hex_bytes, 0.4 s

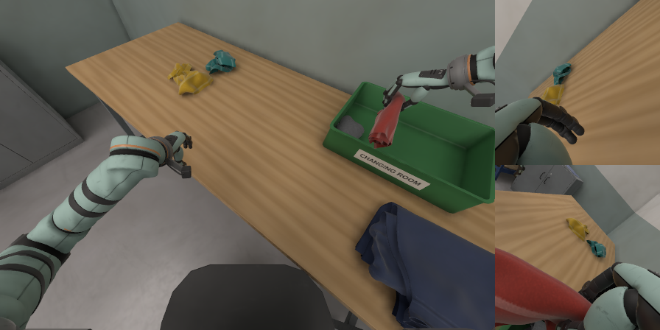R 368 322 390, -9 99 7, -75 -11 65, 5, tips 14 27 105, 18 45 105, 3 44 105. L -175 426 315, 1 98 17, -9 17 -98, 44, tips 13 -11 104, 18 -68 105, 3 -68 106. Base. Head 0 48. Camera 534, 0 84 55, 100 0 0

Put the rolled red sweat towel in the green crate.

6425DD7D48097F87DEFFF80080080080080080080080080080080080080080080073C800800800800800800800800800800800800800800
